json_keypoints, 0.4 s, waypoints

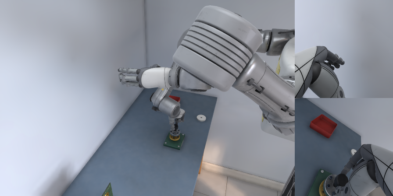R 520 -14 116, 0 -1 -100, 5 -100 1, 16, tips 15 28 134, 17 72 136, 7 49 68, -11 47 60. L 550 254 570, 85 -47 -25, -49 -87 -4, 104, tips 9 10 133, 25 -112 135, 7 -113 135, -11 -113 131. Base. Camera 117 831 936, 47 -68 -56, -84 -55 -3
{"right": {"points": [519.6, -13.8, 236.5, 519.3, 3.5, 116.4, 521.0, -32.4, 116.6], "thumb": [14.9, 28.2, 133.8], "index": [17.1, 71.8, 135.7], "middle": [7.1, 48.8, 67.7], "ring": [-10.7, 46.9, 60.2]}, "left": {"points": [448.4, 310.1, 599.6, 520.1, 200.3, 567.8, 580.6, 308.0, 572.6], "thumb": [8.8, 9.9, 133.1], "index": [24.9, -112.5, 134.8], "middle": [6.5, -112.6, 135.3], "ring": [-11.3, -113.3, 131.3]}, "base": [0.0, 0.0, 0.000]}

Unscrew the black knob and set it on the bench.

{"right": {"points": [518.8, -12.7, 248.1, 519.8, -1.9, 128.2, 518.7, -23.0, 128.1], "thumb": [17.9, 46.2, 128.8], "index": [19.8, 50.4, 128.5], "middle": [7.2, 48.4, 68.0], "ring": [-10.7, 46.2, 60.6]}, "left": {"points": [448.0, 310.2, 599.9, 519.7, 200.3, 567.9, 580.3, 308.1, 572.8]}, "base": [0.0, 0.1, 0.000]}
